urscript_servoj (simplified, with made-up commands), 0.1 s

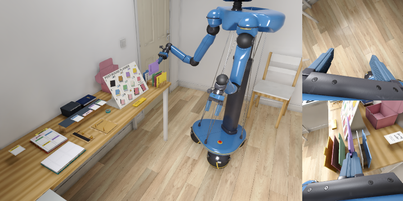R joints 51 19 99 59 -101 116, 521 -459 191, 70 48 -53, 56 -83 0, 3. L joints 34 4 125 0 -102 149, 444 457 142, 39 25 -89, 10 -97 -23, 94. Torso joints 642. Base. Camera 1129 1440 919, -22 -83 -51, -96 28 -4
right: servoj([0.8871, 0.3318, 1.7245, 1.0305, -1.7572, 2.0280])
right: rq_move(247)
left: servoj([0.5888, 0.0775, 2.1807, 0.0066, -1.7799, 2.6050])
left: rq_move(0)
set_torso([0.642])
set_base([0.000, 0.000, 0.0000])

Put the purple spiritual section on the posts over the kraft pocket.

right: servoj([0.8881, 0.3615, 1.7674, 1.0484, -1.7950, 2.0918])
right: rq_move(255)
set_base([0.000, 0.000, -0.0003])
